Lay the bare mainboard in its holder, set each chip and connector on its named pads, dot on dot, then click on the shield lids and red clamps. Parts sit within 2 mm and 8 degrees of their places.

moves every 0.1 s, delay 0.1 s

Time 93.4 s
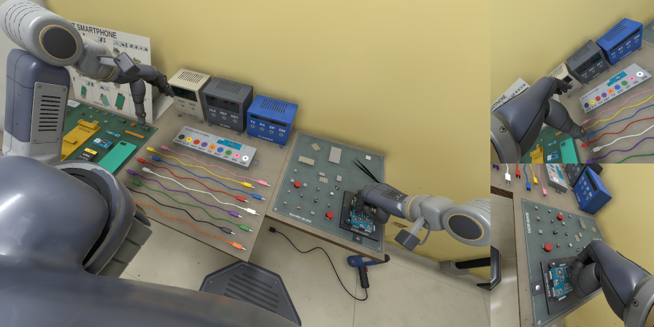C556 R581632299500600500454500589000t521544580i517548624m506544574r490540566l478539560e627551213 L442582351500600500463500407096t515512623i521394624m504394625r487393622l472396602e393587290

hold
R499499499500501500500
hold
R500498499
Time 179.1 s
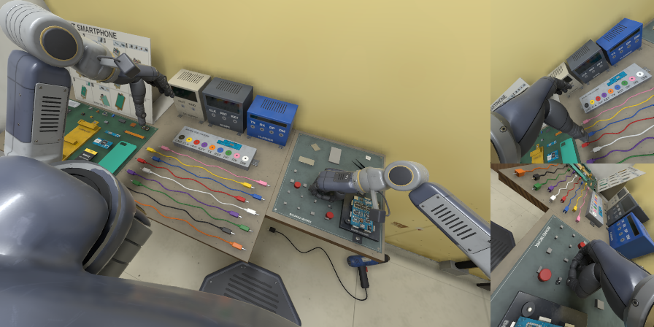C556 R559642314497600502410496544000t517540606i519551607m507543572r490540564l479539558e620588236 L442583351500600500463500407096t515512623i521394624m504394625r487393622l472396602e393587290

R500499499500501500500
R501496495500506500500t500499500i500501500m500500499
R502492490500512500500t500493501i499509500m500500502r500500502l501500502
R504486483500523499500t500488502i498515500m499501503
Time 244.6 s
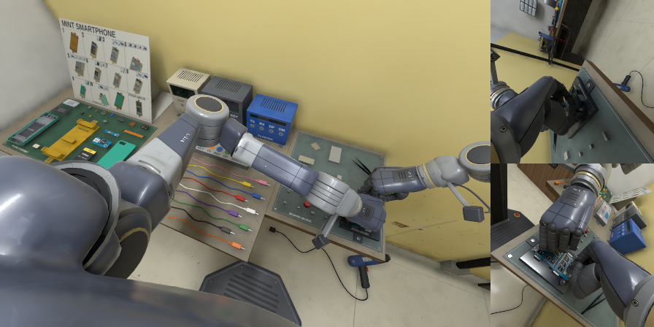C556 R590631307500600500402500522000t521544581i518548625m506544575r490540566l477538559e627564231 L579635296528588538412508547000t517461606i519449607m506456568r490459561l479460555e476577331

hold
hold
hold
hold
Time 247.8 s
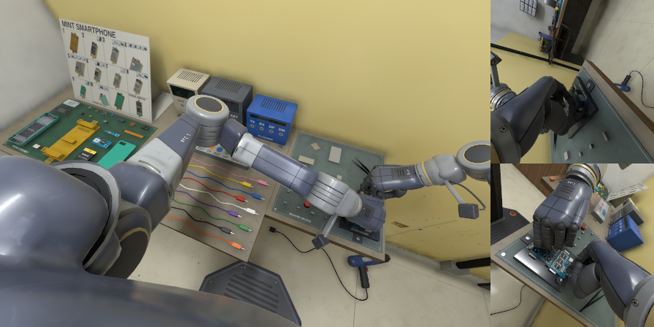C556 R591632309499600500403499525000t521544581i518548625m506544575r490540566l477538559e627564232 L579635296528588538412508547000t517461606i519449607m506456568r490459561l479460555e476577331

R499495499
R499495500
R499496500
hold
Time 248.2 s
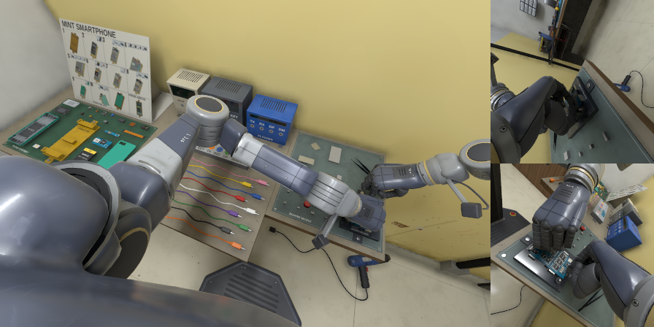C556 R591630309499600500403499525000t521544581i518548625m506544575r490540566l477538559e627564232 L579635296528588538412508547000t517461606i519449607m506456568r490459561l479460555e476577331

hold
hold
hold
hold
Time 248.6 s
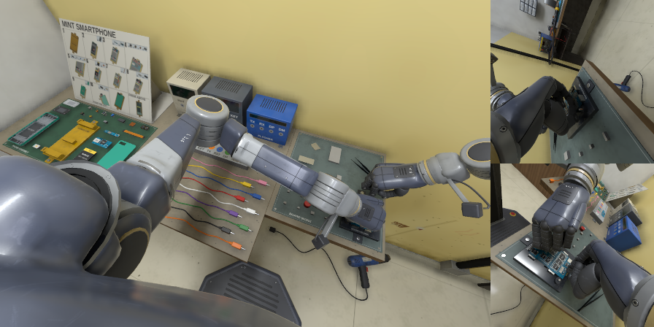C556 R591630309499600500403499525000t521544581i518548625m506544575r490540566l477538559e627564232 L579635296528588538412508547000t517461606i519449607m506456568r490459561l479460555e476577331

R498496501500499499500
R496493502500498499500
R495493503500498500500
R496494503500498500500
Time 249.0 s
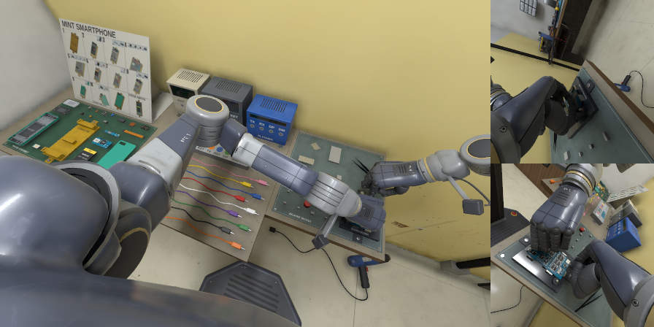C556 R590628310500600500403500523000t521544581i518548625m506544575r490540566l477538559e627563233 L579635296528588538412508547000t517461606i519449607m506456568r490459561l479460555e476577331

hold
R498499500
hold
hold
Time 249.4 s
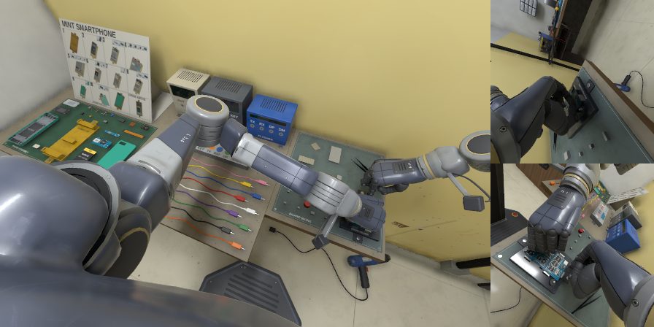C556 R590627311500600500402500522000t521544581i518548625m506544575r490540566l477538559e626562234 L579635296528588538412508547000t517461606i519449607m506456568r490459561l479460555e476577331

hold
hold
hold
hold
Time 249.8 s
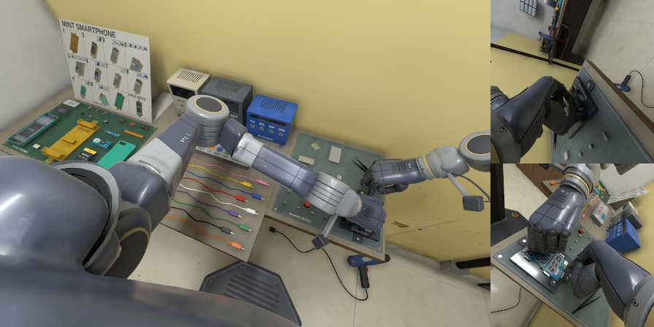C556 R590627311500600500402500522000t521544581i518548625m506544575r490540566l477538559e626562234 L579635296528588538412508547000t517461606i519449607m506456568r490459561l479460555e476577331

hold
hold
hold
hold
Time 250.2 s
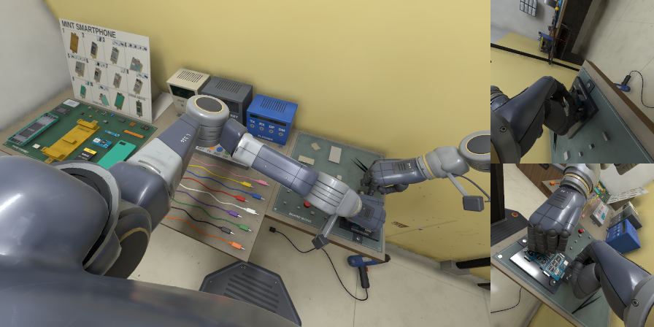C556 R590627311500600500402500522000t521544581i518548625m506544575r490540566l477538559e626562234 L579635296528588538412508547000t517461606i519449607m506456568r490459561l479460555e476577331

hold
hold
hold
hold
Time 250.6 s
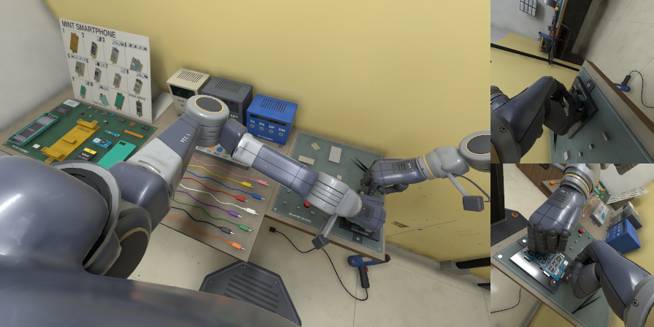C556 R590627311500600500402500522000t521544581i518548625m506544575r490540566l477538559e626562234 L579635296528588538412508547000t517461606i519449607m506456568r490459561l479460555e476577331

hold
hold
hold
hold
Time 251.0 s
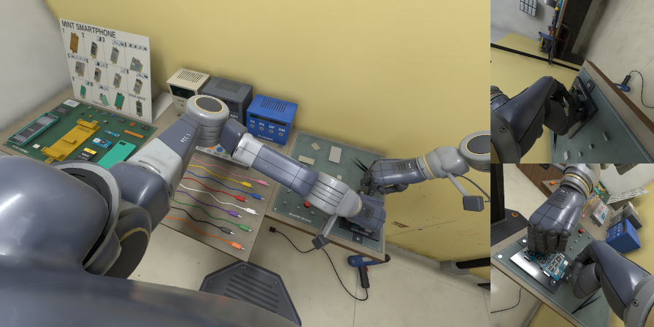C556 R590627311500600500402500522000t521544581i518548625m506544575r490540566l477538559e626562234 L579635296528588538412508547000t517461606i519449607m506456568r490459561l479460555e476577331

hold
hold
hold
hold
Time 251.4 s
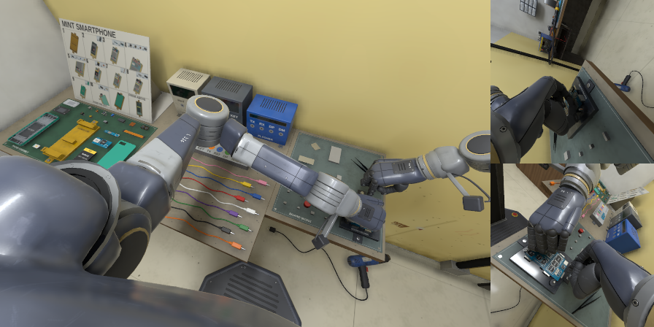C556 R590627311500600500402500522000t521544581i518548625m506544575r490540566l477538559e626562234 L579635296528588538412508547000t517461606i519449607m506456568r490459561l479460555e476577331

hold
hold
hold
hold
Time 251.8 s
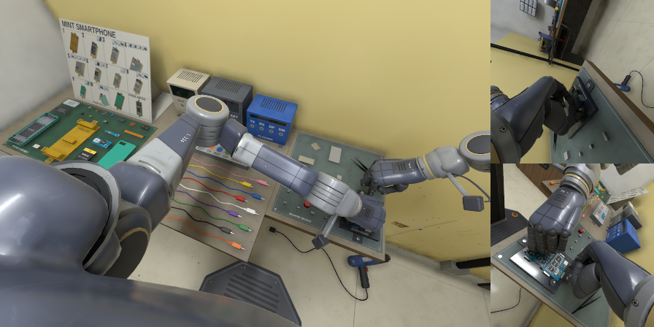C556 R590627311500600500402500522000t521544581i518548625m506544575r490540566l477538559e626562234 L579635296528588538412508547000t517461606i519449607m506456568r490459561l479460555e476577331

hold
hold
hold
hold
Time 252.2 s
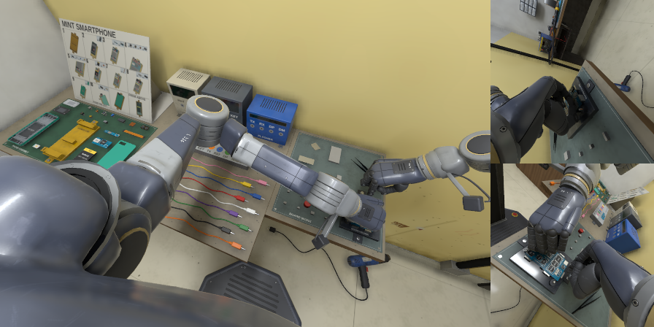C556 R590627311500600500402500522000t521544581i518548625m506544575r490540566l477538559e626562234 L579635296528588538412508547000t517461606i519449607m506456568r490459561l479460555e476577331

hold
hold
hold
hold
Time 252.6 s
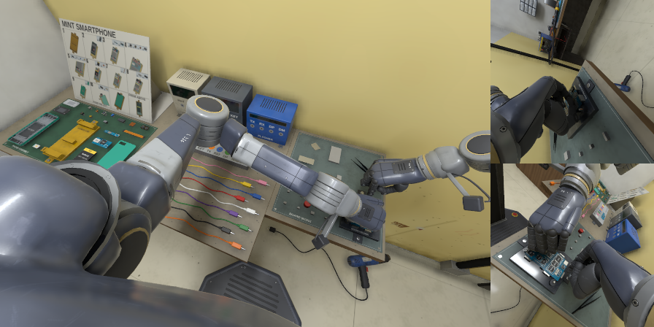C556 R590627311500600500402500522000t521544581i518548625m506544575r490540566l477538559e626562234 L579635296528588538412508547000t517461606i519449607m506456568r490459561l479460555e476577331

hold
hold
hold
R500501496
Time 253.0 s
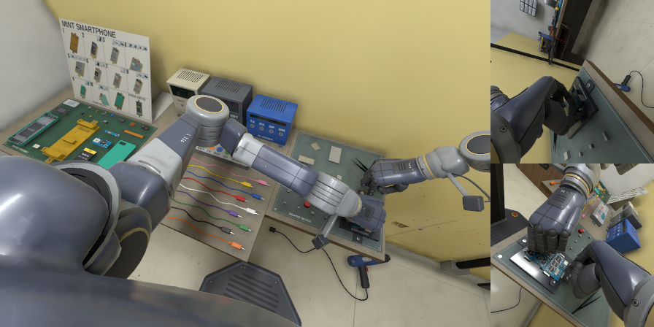C556 R590627311500600500402500522000t521544581i518548625m506544575r490540566l477538559e626562234 L579635296528588538412508547000t517461606i519449607m506456568r490459561l479460555e476577331

R500503492
R500506490
R500507491
R500506494
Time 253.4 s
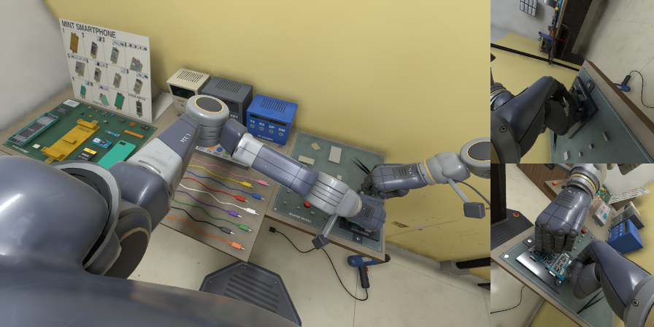C556 R590630307500600501402500522000t521544581i518548625m506544575r490540566l477538559e627564231 L579635296528588538412508547000t517461606i519449607m506456568r490459561l479460555e476577331

R499503498
R499501500
hold
R499500499
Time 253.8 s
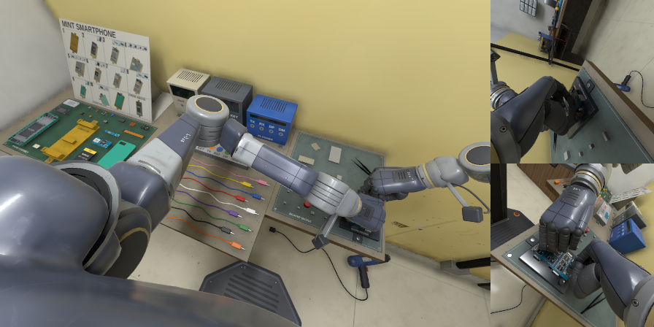C556 R590631307500600500402500522000t521544581i518548625m506544575r490540566l477538559e627565231 L579635296528588538412508547000t517461606i519449607m506456568r490459561l479460555e476577331

hold
hold
Lt500499499
hold
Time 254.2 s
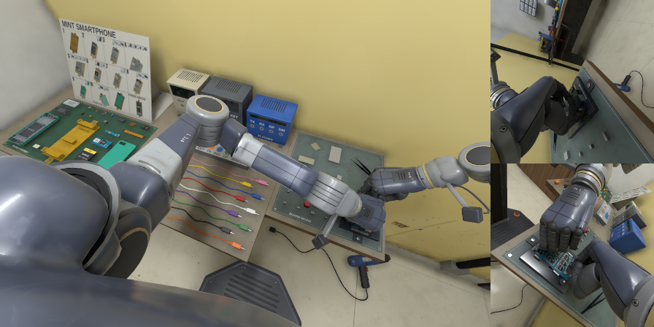C556 R590631307500600500402500522000t521544581i518548625m506544575r490540566l477538559e627565230 L579635296528588538412508547000t517461606i519449607m506456568r490459561l479460555e476577331

hold
hold
hold
hold
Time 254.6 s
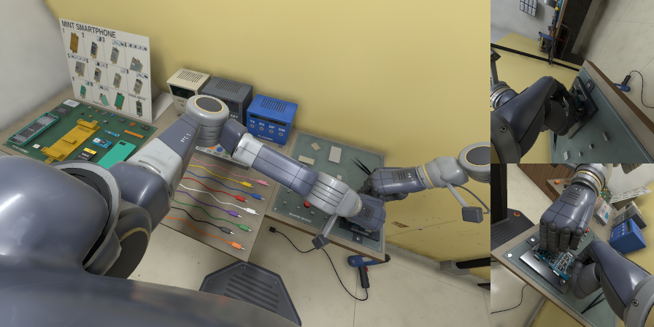C556 R590631307500600500402500522000t521544581i518548625m506544575r490540566l477538559e627565230 L579635296528588538412508547000t517461605i519449607m506456568r490459561l479460555e476577331

hold
hold
hold
hold
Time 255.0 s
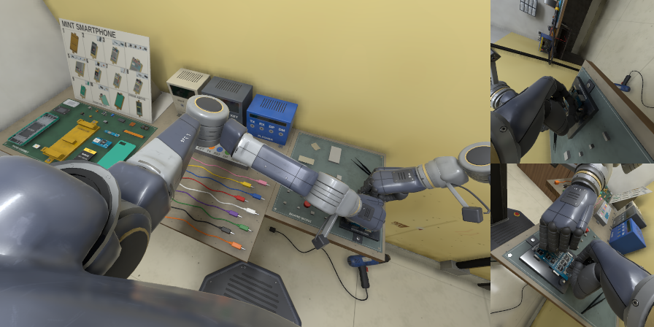C556 R590631307500600500402500522000t521544581i518548625m506544575r490540566l477538559e627565230 L579635296528588538412508547000t517461605i519449607m506456568r490459561l479460555e476577331

hold
hold
hold
hold
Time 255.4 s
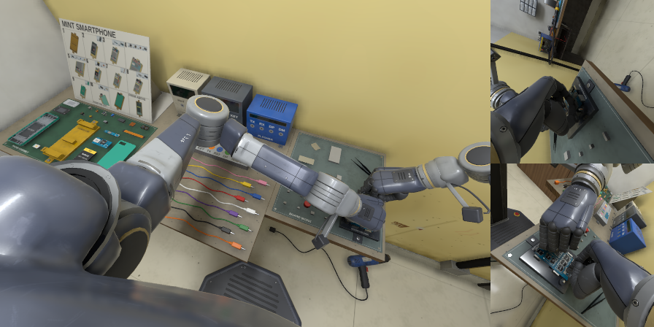C556 R590631307500600500402500522000t521544581i518548625m506544575r490540566l477538559e627565230 L579635296528588538412508547000t517461605i519449607m506456568r490459561l479460555e476577331

hold
hold
hold
hold
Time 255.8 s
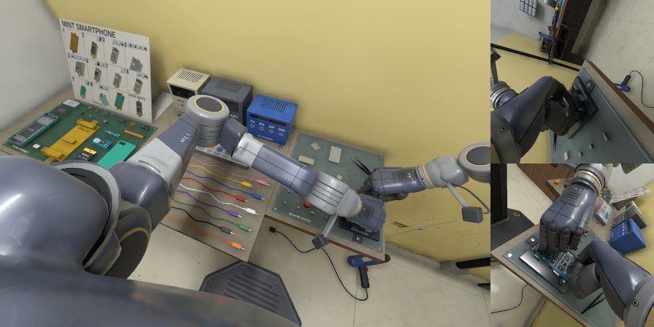C556 R590631307500600500402500522000t521544581i518548625m506544575r490540566l477538559e627565230 L579635296528588538412508547000t517461605i519449607m506456568r490459561l479460555e476577331

hold
hold
hold
Lt500498500
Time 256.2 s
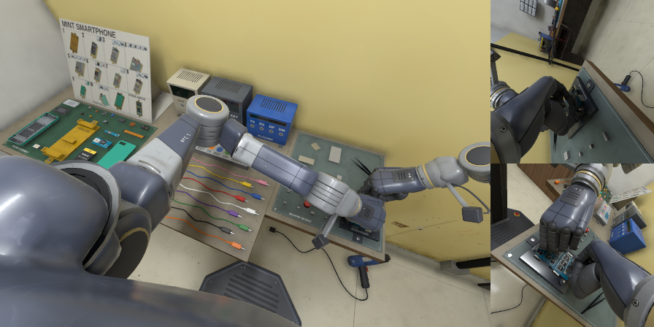C556 R590631307500600500402500522000t521544581i518548625m506544575r490540566l477538559e627565230 L579635296528588538412508547000t517461605i519449607m506456568r490459561l479460555e476577331

hold
hold
hold
hold
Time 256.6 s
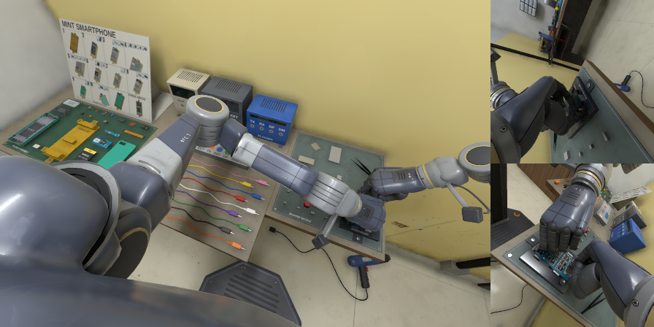C556 R590631307500600500402500522000t521544581i518548625m506544575r490540566l477538559e627565230 L579635296528588538412508547000t517461606i519449607m506456568r490459561l479460555e476577331

hold
hold
hold
hold
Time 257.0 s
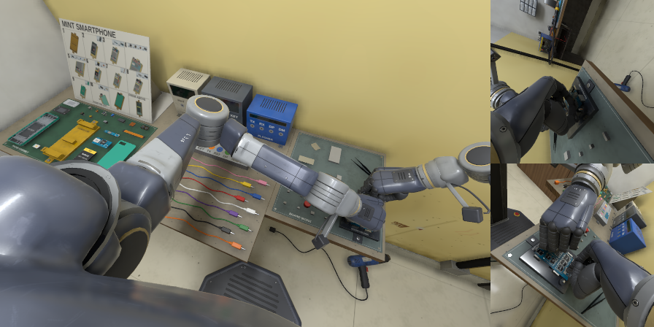C556 R590631307500600500402500522000t521544581i518548625m506544575r490540566l477538559e627565230 L579635296528588538412508547000t517461606i519449607m506456568r490459561l479460555e476577331

hold
hold
R498500499
R498501499
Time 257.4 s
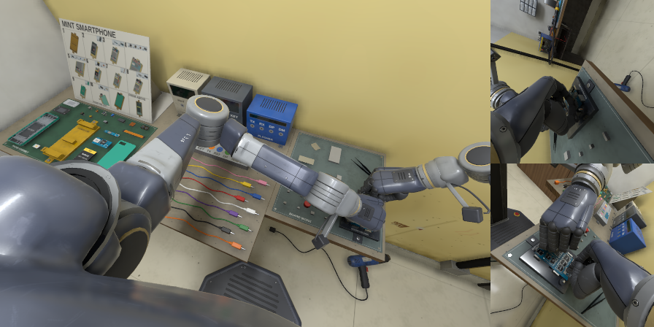C556 R590631307500600500402500522000t521544581i518548625m506544575r490540566l477538559e627565230 L579635296528588538412508547000t517461606i519449607m506456568r490459561l479460555e476577331

R499501499
hold
R501500499500502500500e500498502
R502500499500503500500
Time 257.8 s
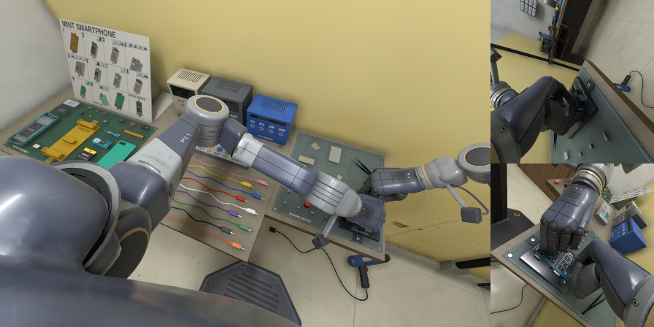C556 R591632307500600500403500523000t521544581i518548625m506544575r490540566l477538559e627565230 L579635296528588538412508547000t517461606i519449607m506456568r490459561l479460555e476577331

R502500498500503500500
R501500498500503500500i499500500 Lt502489494i502510494
R501500499500504500500 Lt504480486i505518486m500500499r500499499l500500499
R501500499500503500500i499501500 Lt505475481i506522481m500500497r500499498l500499498
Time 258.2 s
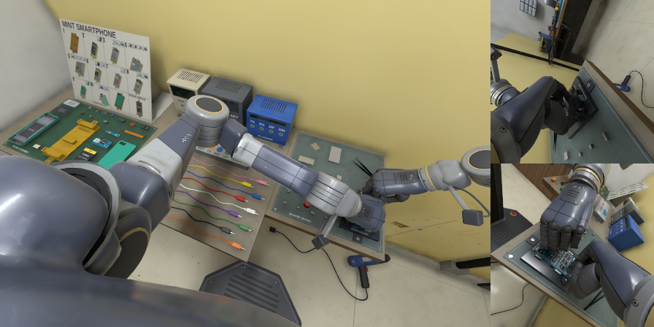C556 R592632306500600500404500528000t521544581i517547624m506544575r490540566l477538559e627564228 L579635296528588538412508547000t517460606i520450607m506456568r490459560l478460555e476577331

R501500499500502500500 Lr500499497
Lm500500497l500499498
R499499499 Lm500499498r500499498l500499498
R499498499 Lm500499498r500499498
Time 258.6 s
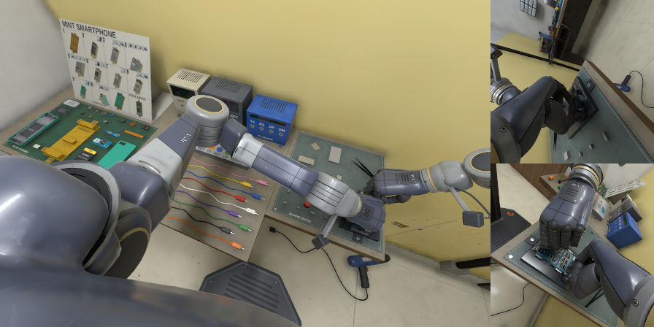C556 R592632306499600500404499530000t521544581i518546624m506544575r490540566l477538559e627565228 L579635296528588538412508547000t517459606i519450607m506456564r490458558l478458552e476577331

R499497500
R499495500i500502501
R498494499 Lt504478483i505519483m500499498r500499498l500500499
Lt503482486i504516487m500499497l500499498
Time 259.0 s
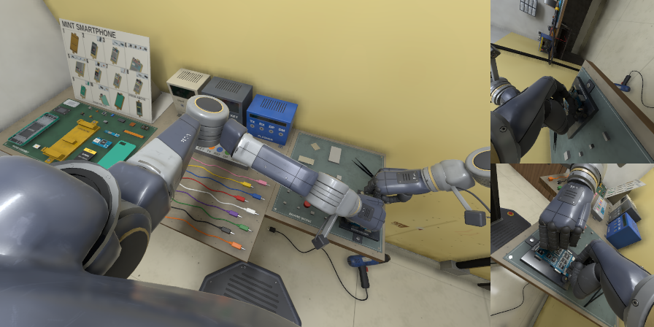C556 R592630306500600500404499530000t521544581i517547624m506544575r490540566l477538559e627564227 L579635296528588538412508547000t517459606i519450607m506455563r490457556l478458551e476577331

Lt502486489i503512490r500499498
Lt502490492i503508493m500499497r500499498l500499498
R499499500 Lt501495496i502504497r500499498
Lt500501499i500499500m500499498l500499498
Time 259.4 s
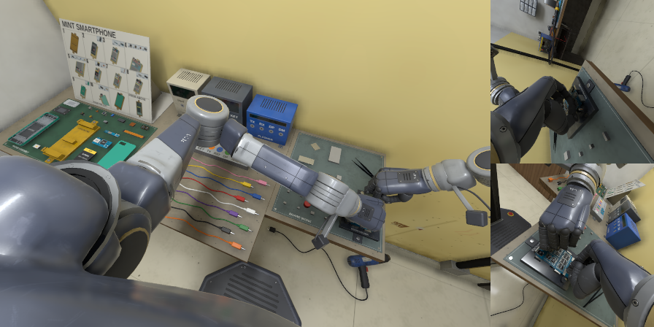C556 R592630306499600500404499530000t521544581i518548625m506544575r490540566l477538559e627564227 L579635296528588538412508547000t517459605i520449606m506454559r490456554l477457549e476577331

R499498500500501500500 Li500499500m500501503r500500501l501501501
R498495501500503500500 Lt500501500m500502505r500501504l501502503
R497491503500505500500 Lm500502506r500502505l501503505
R497490504500505499500e501490500 Lt502491494i502509494m500501505r500502505l501502504
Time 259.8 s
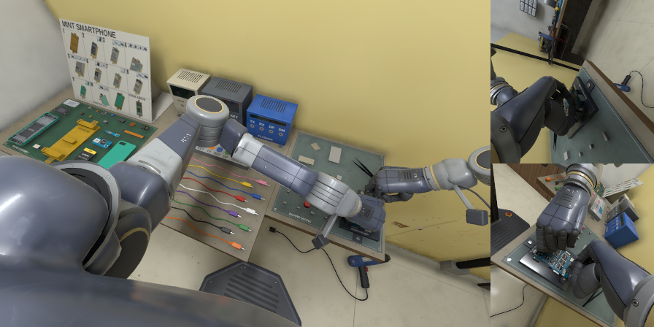C556 R592628307499600500406499533000t521544581i518548625m506544575r490540566l477538559e627563227 L579635296528588538412508547000t517461605i520448607m506456564r490458557l478458551e476577331

R497491504500505499500 Lt503481487i504517487
R498495502500503500500 Lt504479484i505518485m500499499r499499499l500499499
R499498501 Lt503483488i504514489m500500497r500499497l500499498
Lt502488492i503510493m500500497
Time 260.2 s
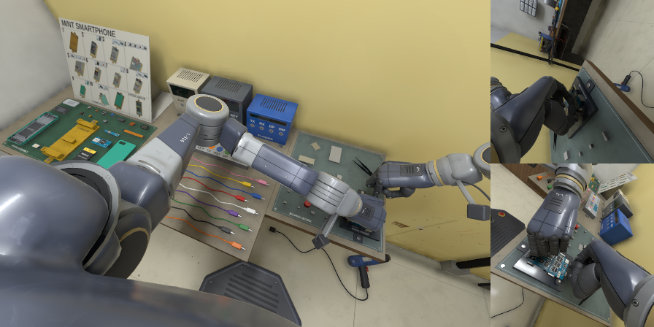C556 R592626308500600500407500538000t521544581i518548625m506544575r490540566l477538559e627560227 L579635296528588538412508547000t517459605i520449606m507455564r490458558l478459552e476577331

Lt501493495i502507496m500500497r500499498l500499498
R498500499 Lt501498498i502502499m500499497r500499498l500499498
Lt500502500i501498501r499499498
Lt500502500i501497501m500500501r499500500l501500500
Lm500501504r500501502l501501502
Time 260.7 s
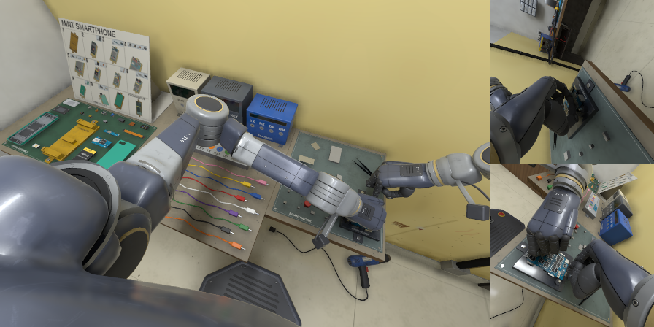C556 R591626308500600500407500538000t521544581i518548625m506544575r490540566l477538559e627560227 L579635296528588538412508547000t518461604i521448606m507455561r490457555l478458550e476577331

Lt500496498i500504498m500501505r500501504l501502504
Lt502485491i502514491m500501504
Lt504477484i504521483m500500501r500500501l500500501
Rt500501507i499509502 Lt505478483m500499499r500500499l500499499
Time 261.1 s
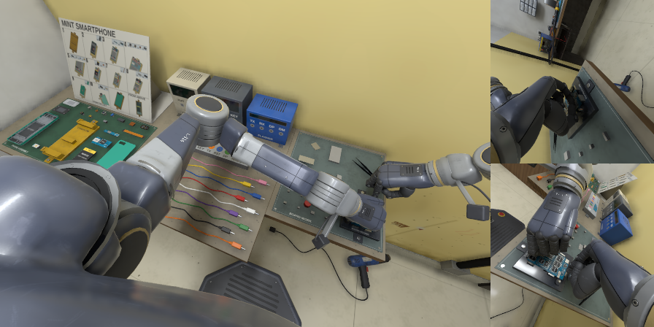C556 R591626308500600500407500538000t521544581i518548625m506544575r490540566l477538559e627560227 L579635296528588538412508547000t517459604i520449606m507456566r490458559l478459553e476577331

Rt498492529i497527504 Lt505479484m500499498r500499498l500499498
Rt495468542i497546502l501500500 Lt505479483i506519483m500499498r500499498
Rt495449534i499547497 Lt505480483i506518483
Rt496455515i500532495l501501500 Lm500500499r500500499
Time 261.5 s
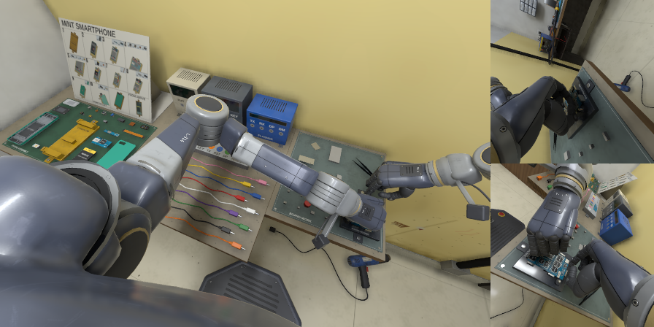C556 R591626308500600500407500538021t518527618i515583628m506544575r490540566l478538559e627560227 L579635296528588538412508547000t517459604i519449606m507455564r490457557l478458552e476577331

Rt499472500 Lt505481483m500500499
Li506517483l500500499
Rt500495499 Lt505482483
Rt499506501i500496502 Lt504483485i505515485m500500499r500499498l500499499
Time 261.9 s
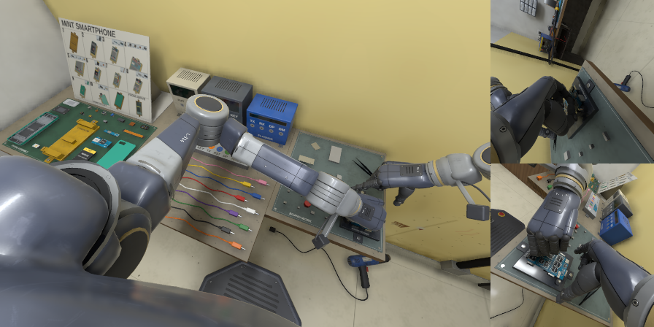C556 R591626308500600500407500538070t516489624i515606624m506544575r490540566l478539559e627560227 L579635296528588538412508547000t517459603i520449606m507455563r490457556l478458551e476577331

Rt499512501i500489502 Lt503487489i504512490m500499497l500499498
Rt500514501i500488501 Lt502491493i503508494r500499498
Ri500487495 Lt502496496i503504497m500499497r499499498l500499498
Ri500489490 Lt501500499i502499500m500499498r499499498
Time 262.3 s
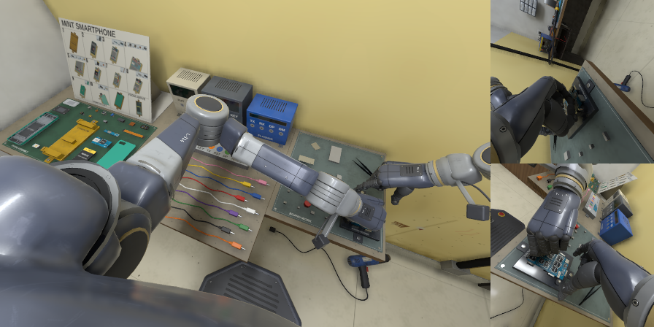C556 R591626308500600500407500538053t515500625i515593625m506544575r490540566l478539559e627560227 L579635296528588538412508547000t517459603i520449605m507454560r490456554l477457549e476577331

Ri501487483 Lt500505502i500495503l500499499
Rt500499497i501489487 Lt499505502m500501503r500500501l501501502
Rt500504493i501490492 Lt500498500i499501500m500502506r500501504l502502504
Rt500510486i501490498 Lt502485492i502513491m500502506r500502505l502503505
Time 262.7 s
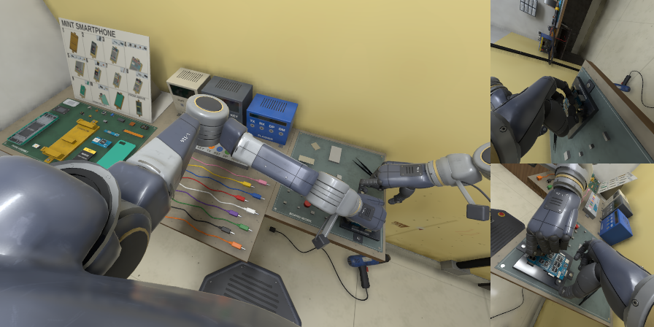C556 R591626308500600500407500538041t515504624i516576608m506544575r490540566l478539559e627560227 L579635296528588538412508547000t517464604i521445607m507454560r490456554l477457549e476577331

Rt500511484i501488500 Lt504476484i504521482r500501503l501501503
Rt501510488i501495500 Lt503480487i504518486m500499499r500499499l500500499
Rt501509494i501495500 Lt500506503i500496503m500501508r500502507l500502506
Rt501510498 Lt500503503m499501510r500502508l501502507
